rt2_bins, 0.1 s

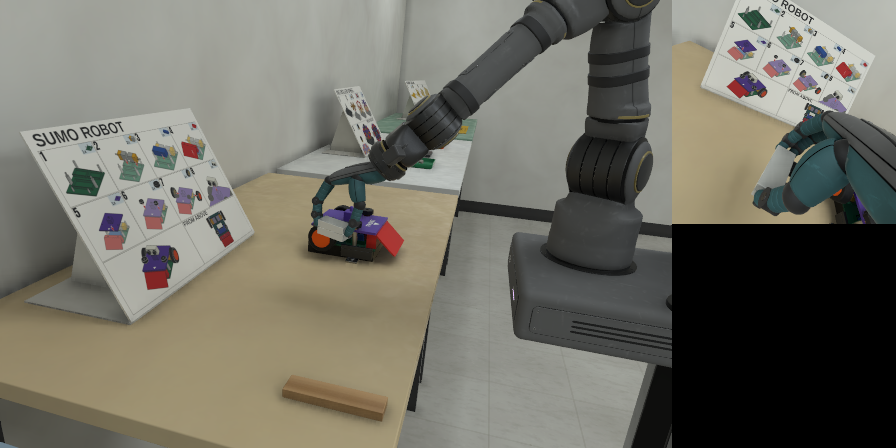R 464 172 134, 16 26 -95, 95 -29 8, 42, tips 12 10 104, 18 65 105, 3 65 105. Base. Camera 263 868 378, 26 -91 -32, -96 -29 5

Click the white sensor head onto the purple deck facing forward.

0 133 117 132 128 124 103 166 128 128 128 128 128 128 128 128 128 128 128 128
